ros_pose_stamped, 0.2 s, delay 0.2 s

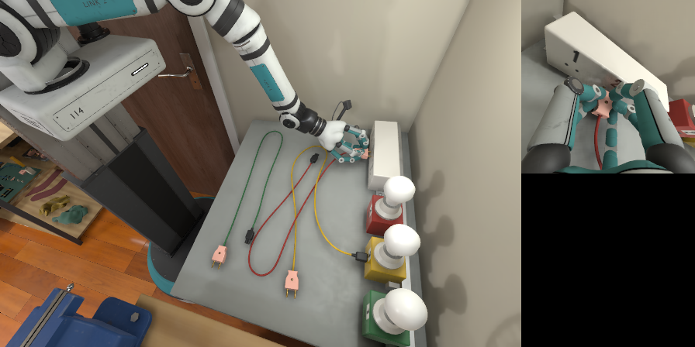R 697 384 51, 85 19 -49, 5 -96 -29, 23, tips 0 -19 141, 15 -5 140, 8 11 139, -8 24 143, -21 -13 143. Camera 743 -192 633, -40 48 -78, 86 48 -15
pose: {position: {x: 0.6973, y: 0.3844, z: 0.0506}, orientation: {x: -0.862, y: 0.048, z: -0.485, w: 0.140}}
gripper: {position: 0.0229}
thumb: {thumb_x: 0.0000, thumb_y: -0.0187, thumb_z: 0.1411}
index: {index_x: 0.0147, index_y: -0.0047, index_z: 0.1397}
middle: {middle_x: 0.0084, middle_y: 0.0112, middle_z: 0.1392}
ring: {ring_x: -0.0084, ring_y: 0.0242, ring_z: 0.1431}
little: {little_x: -0.0213, little_y: -0.0133, little_z: 0.1430}

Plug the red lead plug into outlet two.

pose: {position: {x: 0.7017, y: 0.3849, z: 0.0503}, orientation: {x: -0.861, y: 0.049, z: -0.486, w: 0.141}}
gripper: {position: 0.0079}
thumb: {thumb_x: 0.0000, thumb_y: -0.0201, thumb_z: 0.1421}
index: {index_x: 0.0161, index_y: -0.0051, index_z: 0.1408}
middle: {middle_x: 0.0094, middle_y: 0.0126, middle_z: 0.1402}
ring: {ring_x: -0.0097, ring_y: 0.0131, ring_z: 0.1401}
little: {little_x: -0.0151, little_y: -0.0045, little_z: 0.1400}
